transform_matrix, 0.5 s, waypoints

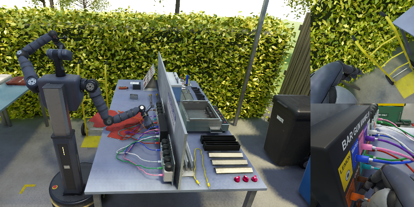R -2 -757 60, -4 -60 -80, -100 6 0, 0, tips 13 41 122, 15 63 126, 6 45 63, -10 43 56, -22 41 51. L 530 147 588, 0 0 -100, -100 0 0, 96, tips 15 12 123, 21 -106 124, 4 -106 125, -13 -107 122, -28 -104 102. Base. Camera -1512 -630 1081, 89 -7 -45, -6 -100 4
right matrix: -0.046 -0.998 -0.037 -0.002 -0.800 0.059 -0.597 -0.757 0.598 0.002 -0.801 0.060; gripper: 0.000; thumb: 0.013 0.041 0.122; index: 0.015 0.063 0.126; middle: 0.006 0.045 0.063; ring: -0.010 0.043 0.056; little: -0.022 0.041 0.051
left matrix: 0.000 -1.000 0.000 0.530 -1.000 0.000 -0.003 0.147 0.003 0.000 -1.000 0.588; gripper: 0.096; thumb: 0.015 0.012 0.123; index: 0.021 -0.106 0.124; middle: 0.004 -0.106 0.125; ring: -0.013 -0.107 0.122; little: -0.028 -0.104 0.102
base: 0.000 0.000 0.000

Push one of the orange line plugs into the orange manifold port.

right matrix: -0.038 -0.999 -0.027 -0.006 -0.802 0.046 -0.595 -0.756 0.596 -0.001 -0.803 0.057; thumb: 0.013 0.040 0.122; ring: -0.010 0.041 0.058; little: -0.021 0.041 0.051
left matrix: 0.000 -1.000 0.000 0.530 -1.000 0.000 -0.001 0.143 0.001 0.000 -1.000 0.588
